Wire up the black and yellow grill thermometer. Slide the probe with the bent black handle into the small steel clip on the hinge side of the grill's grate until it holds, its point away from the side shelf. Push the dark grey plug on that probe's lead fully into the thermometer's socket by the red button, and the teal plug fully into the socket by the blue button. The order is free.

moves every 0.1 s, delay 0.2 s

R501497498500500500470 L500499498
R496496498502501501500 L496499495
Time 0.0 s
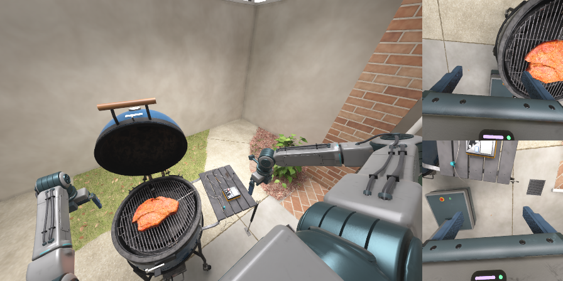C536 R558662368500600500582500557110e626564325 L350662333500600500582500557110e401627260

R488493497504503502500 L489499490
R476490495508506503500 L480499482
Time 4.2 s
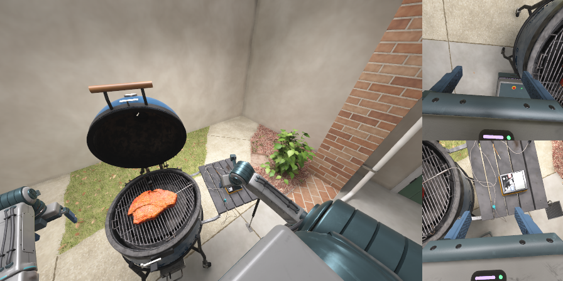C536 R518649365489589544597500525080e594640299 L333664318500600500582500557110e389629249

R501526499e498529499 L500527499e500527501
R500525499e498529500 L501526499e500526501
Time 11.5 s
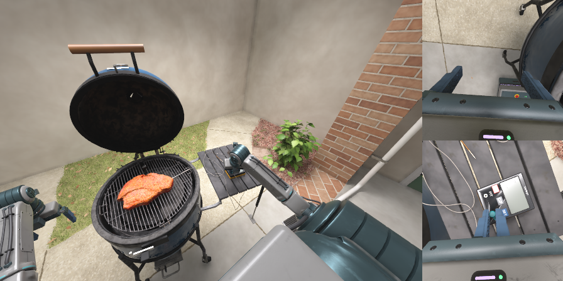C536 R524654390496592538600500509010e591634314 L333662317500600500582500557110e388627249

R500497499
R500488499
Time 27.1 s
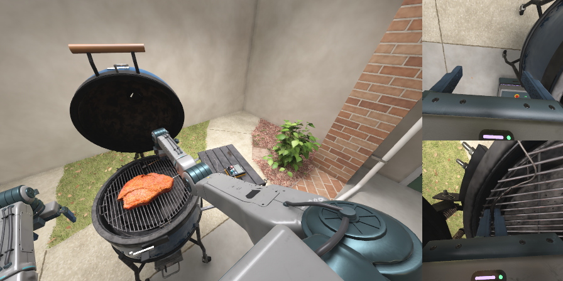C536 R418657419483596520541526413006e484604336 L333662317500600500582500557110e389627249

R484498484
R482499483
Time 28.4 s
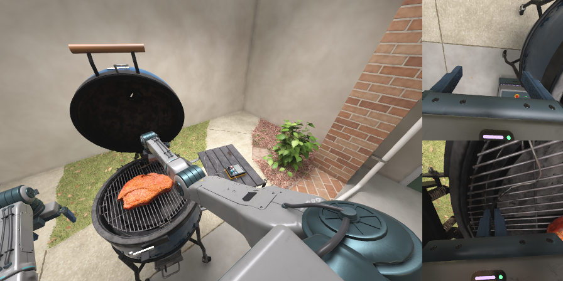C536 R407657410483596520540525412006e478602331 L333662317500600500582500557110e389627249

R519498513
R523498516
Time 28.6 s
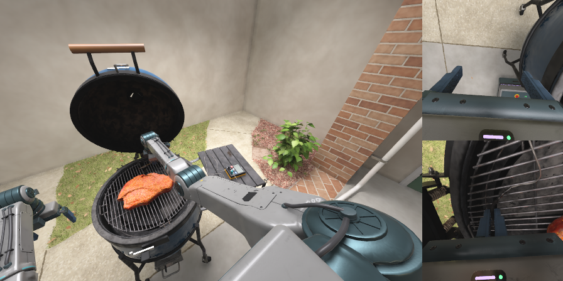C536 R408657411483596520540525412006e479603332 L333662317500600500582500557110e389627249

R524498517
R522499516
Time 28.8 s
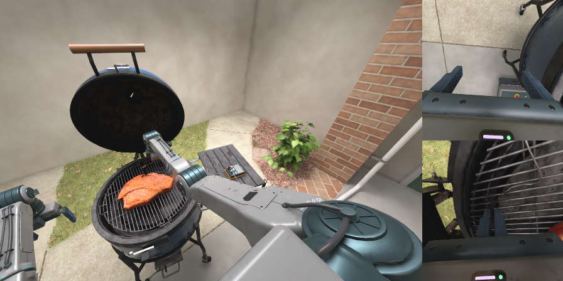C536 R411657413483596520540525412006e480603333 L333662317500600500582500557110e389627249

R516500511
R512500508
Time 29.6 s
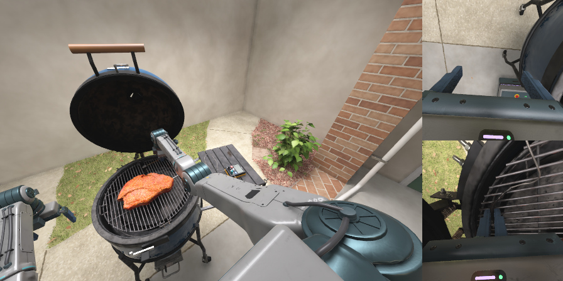C536 R416657417483596520540525412006e483603336 L333662317500600500582500557110e389627249

R494499492
R495499494
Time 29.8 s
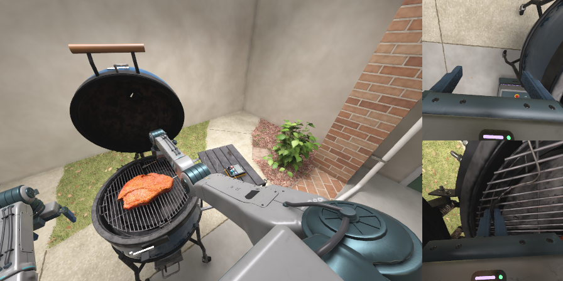C536 R415657416483596520540525412006e483603335 L333662317500600500582500557110e389627249

hold
hold
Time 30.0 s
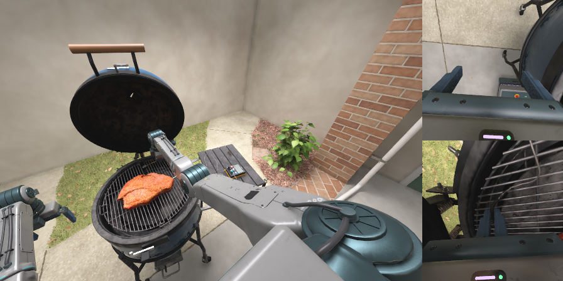C536 R413657415483596520540525412006e482603334 L333662317500600500582500557110e389627249

hold
hold
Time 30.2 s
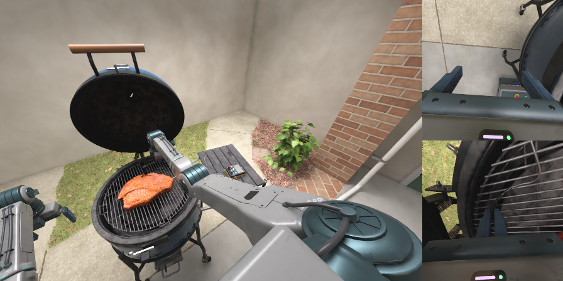C536 R413657415483596520540525412006e482603334 L333662317500600500582500557110e389627249

R496498494
R490498489
R485498485
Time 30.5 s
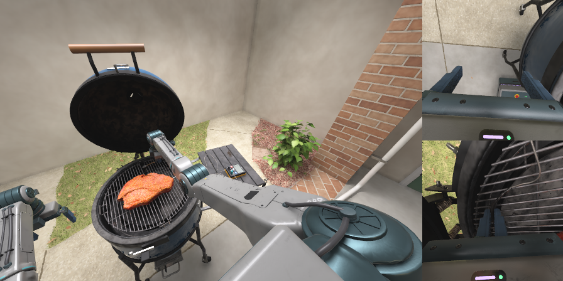C536 R413657414483596520540525412006e481603334 L333662317500600500582500557110e389627249

R483499484501500499500
R484498484
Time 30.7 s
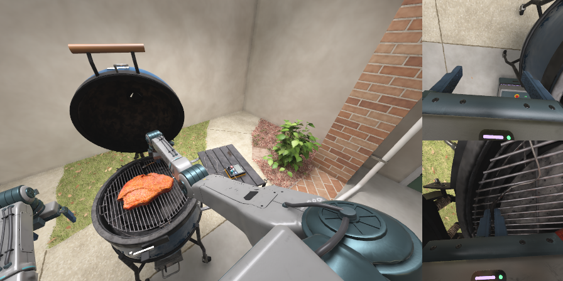C536 R410657412483596520540525412006e480603333 L333662317500600500582500557110e389627249

R485498485
R487498487
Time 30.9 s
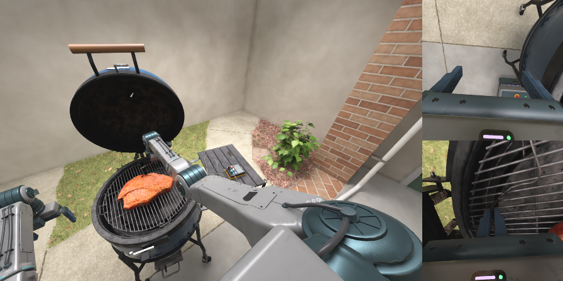C536 R407658410484596521540526412006e478602332 L333662317500600500582500557110e389627249

R491499490
R493499492
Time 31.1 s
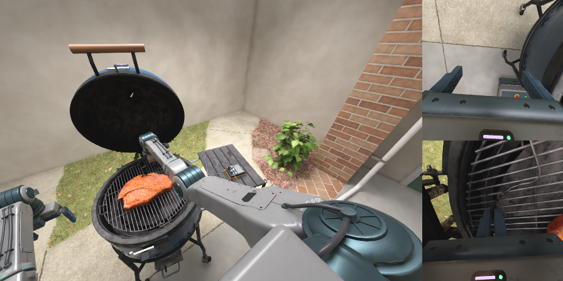C536 R405658408484596521540526412006e477602330 L333662317500600500582500557110e389627249

R495499493
R496498494
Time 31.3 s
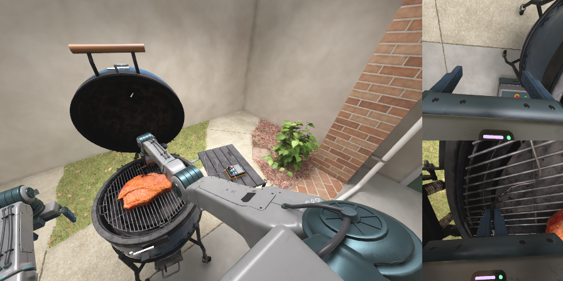C536 R404658407484596521540526412006e476602330 L333662317500600500582500557110e389627249

R499498496
hold
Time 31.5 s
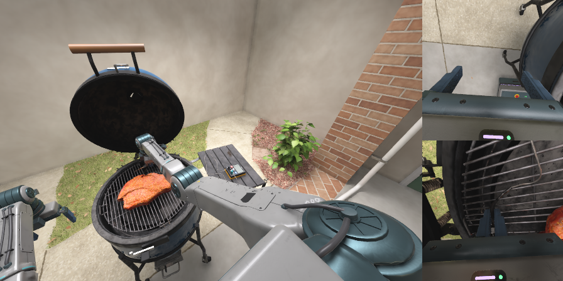C536 R403658406484596521540526412006e475601330 L333662317500600500582500557110e389627249

hold
R501498498500500501514
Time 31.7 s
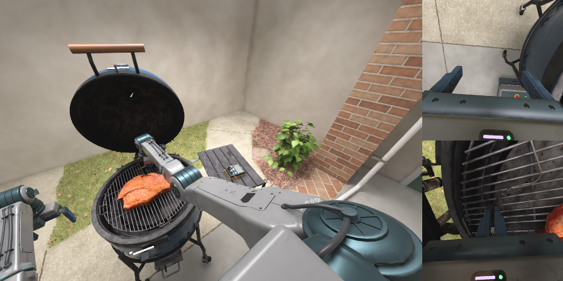C536 R402658406484596521540526412006e475601329 L333662317500600500582500557110e389627249

R502498499
hold
R502497498
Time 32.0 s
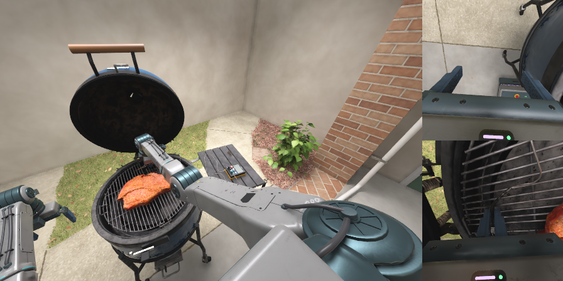C536 R402658405484596521540526412006e475601329 L333662317500600500582500557110e389627249

R504488496
R506478494500500500540
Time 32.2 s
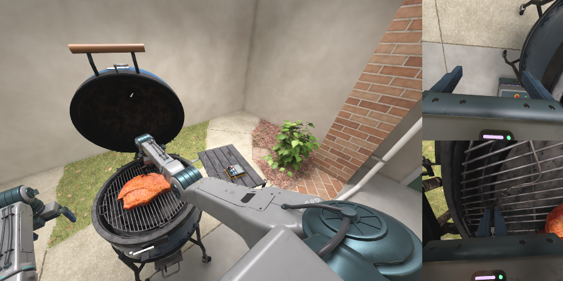C536 R402658405483596521540526412007e475602329 L333662317500600500582500557110e389627249

R510467491
R513461488
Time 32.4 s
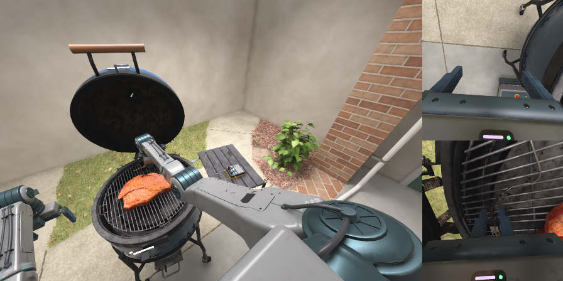C536 R402657405483596521540526412020e475602329 L333662317500600500582500557110e389627249

R518456483
R522456480
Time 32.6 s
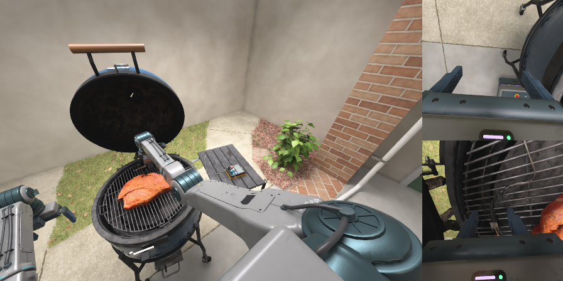C536 R404651404483596521540526412060e476606326 L333662317500600500582500557110e389627249

R522460480
R520469484
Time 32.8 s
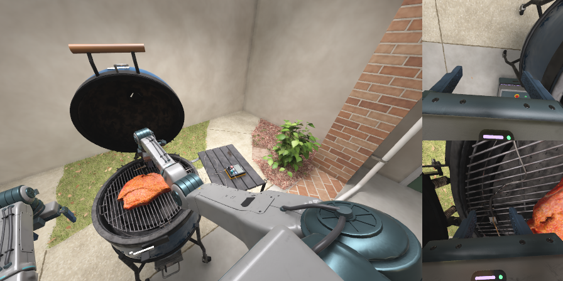C536 R406646402483596521540526412060e476608325 L333662317500600500582500557110e389627249

R513480489
hold
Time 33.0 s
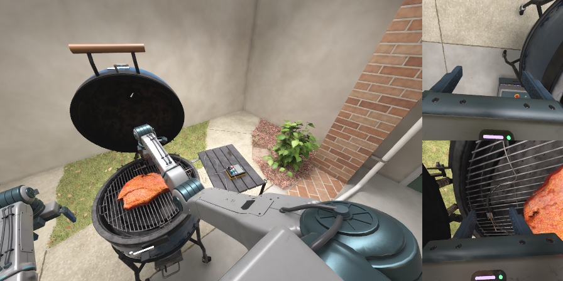C536 R410638398483596521540526412060e477613322 L333662317500600500582500557110e389627249

hold
hold
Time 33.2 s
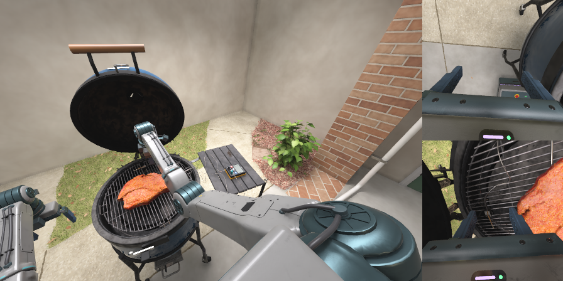C536 R412635397483596521540526412060e477614322 L333662317500600500582500557110e389627249

hold
hold
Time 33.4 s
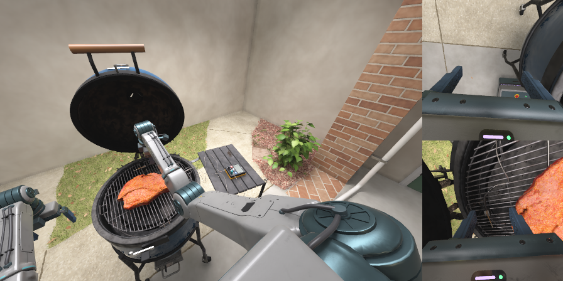C536 R412634396483596521540526412060e478614321 L333662317500600500582500557110e389627249

R497506504499499501462
R492514509499499502500
R486526515498498504500
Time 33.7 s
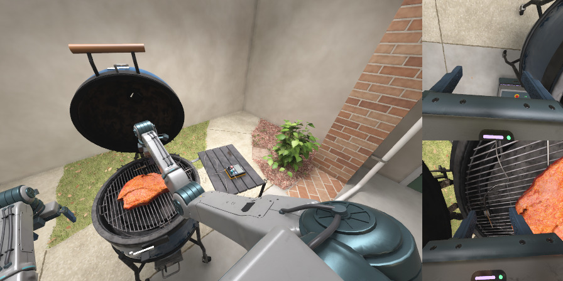C536 R412634396483596521540526412060e478614322 L333662317500600500582500557110e389627249

R483532519498498505500
R483533518498498505500
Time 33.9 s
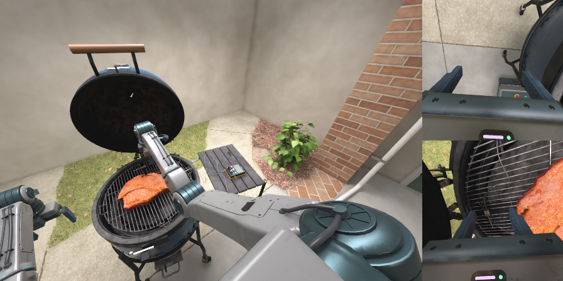C536 R410637398482596520540525412054e478612324 L333662317500600500582500557110e389627249

R486531515498499504500
R489527511
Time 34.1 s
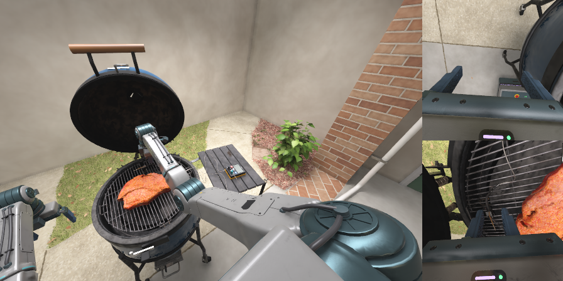C536 R407643401480596518541525412022e478609326 L333662317500600500582500557110e389627249

R492525507500500503500
R494522506
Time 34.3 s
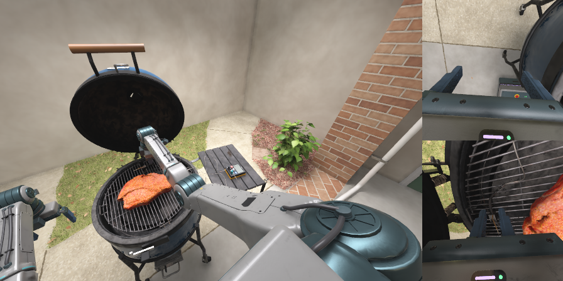C536 R405647403478596517541525412022e478608327 L333662317500600500582500557110e389627249

R496521504
R497514503
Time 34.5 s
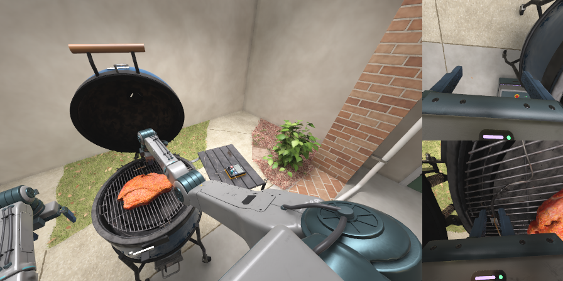C536 R403652405477596517540525412022e478605329 L333662317500600500582500557110e389627249

hold
R501501500500500500500
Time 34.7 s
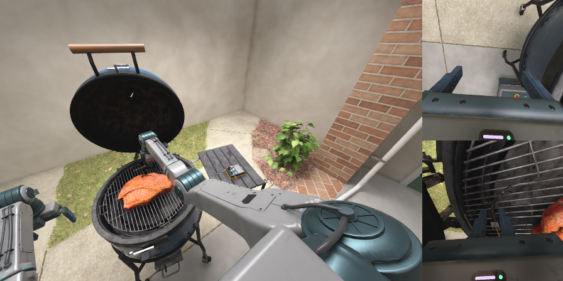C536 R402656406476596517540525412022e478604330 L333662317500600500582500557110e389627249

hold
R502498498
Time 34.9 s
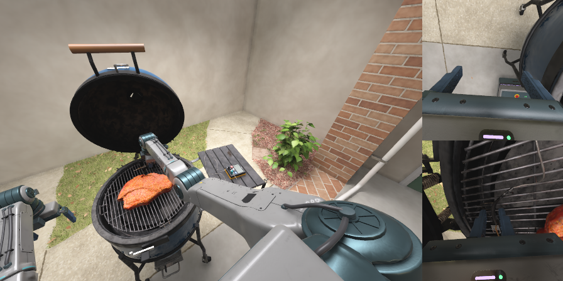C536 R402657406476596517540526412022e477604330 L333662317500600500582500557110e389627249

hold
hold
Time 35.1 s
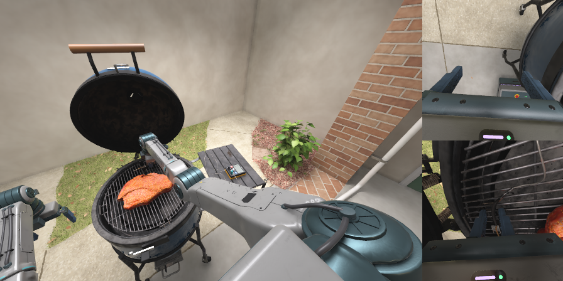C536 R402657406476596517540525412022e477603330 L333662317500600500582500557110e389627249

hold
R502499499500501500500
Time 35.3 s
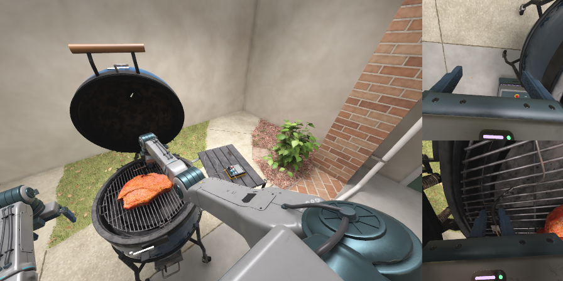C536 R402657406476596517540525412022e477604330 L333662317500600500582500557110e389627249

R502500499500503499478
hold
hold
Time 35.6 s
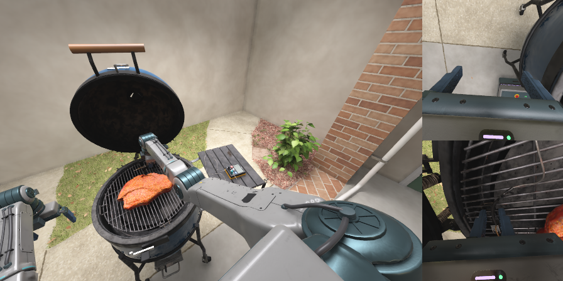C536 R402657406476596517539525412022e477604330 L333662317500600500582500557110e389627249

R502499499
hold
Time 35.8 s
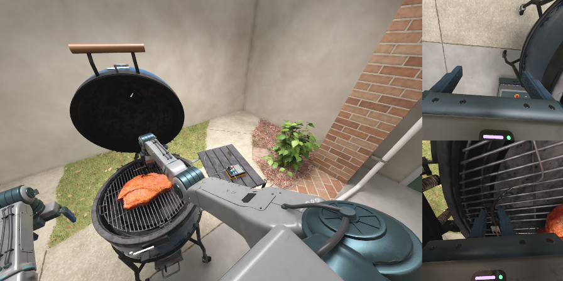C536 R402658406477596517538525411022e477603330 L333662317500600500582500557110e389627249

hold
hold
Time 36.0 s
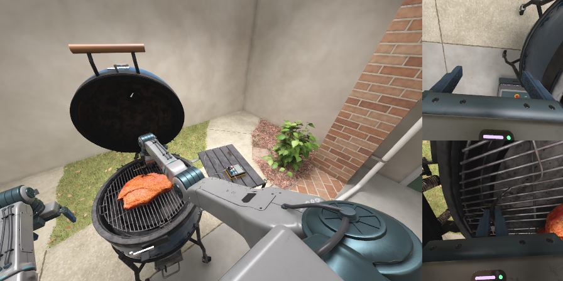C536 R402658406478596517538525411006e477603330 L333662317500600500582500557110e389627249

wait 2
R503498500
hold
R504498501
hold
